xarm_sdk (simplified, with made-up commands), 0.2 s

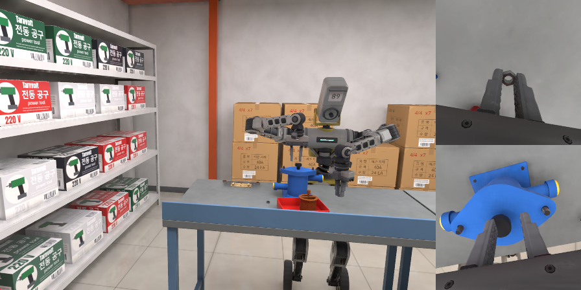R 396 -183 1044, 0 0 -100, 4 -100 0, 31. L 489 27 904, 0 0 -100, 72 69 0, 16. Base. Camera 2009 -240 1384, -96 -21 -17, -22 98 1
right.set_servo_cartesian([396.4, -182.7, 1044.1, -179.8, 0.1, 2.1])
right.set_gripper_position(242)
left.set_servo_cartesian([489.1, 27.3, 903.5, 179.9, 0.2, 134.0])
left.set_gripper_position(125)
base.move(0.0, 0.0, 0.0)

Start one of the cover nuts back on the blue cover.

right.set_servo_cartesian([421.5, -207.3, 1032.8, -179.9, 0.1, 1.4])
left.set_servo_cartesian([479.1, 16.4, 931.1, 180.2, 0.1, 141.5])
left.set_gripper_position(0)
base.move(0.0, -0.1, 0.0)
